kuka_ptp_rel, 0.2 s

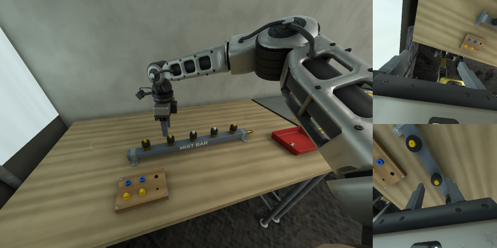R joints 116 16 -122 76 -59 75 159, 517 -92 125, 0 0 -100, 93 -36 0, 48. L joints -17 137 43 86 135 -106 28, 380 300 373, 0 0 -100, 0 -100 0, 110. Torso joints 375. Base. Head -20 34. Camera 123 -30 416, 77 -28 -57, -34 -94 0

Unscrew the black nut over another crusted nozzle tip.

R: PTP_REL {A1 1.73, A2 6.45, A3 -2.33, A4 4.58, A5 -1.33, A6 -1.18, A7 2.76}
